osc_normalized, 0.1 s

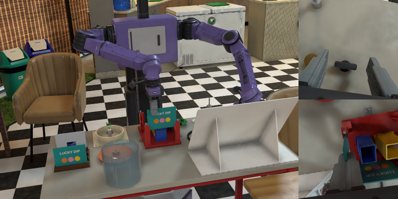R 534 -63 176, -1 0 -100, -100 1 1, 3. L 474 363 60, -61 1 -79, 1 100 0, 67. Base. Camera 1896 -327 770, -92 17 -36, 20 98 -5

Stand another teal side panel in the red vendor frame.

[-0.001, 0.000, -0.095, 0.000, 0.000, 0.000, 1.00, 0.000, 0.000, 0.000, 0.000, 0.000, 0.000, -0.42, 0.000, 0.000, 0.000]
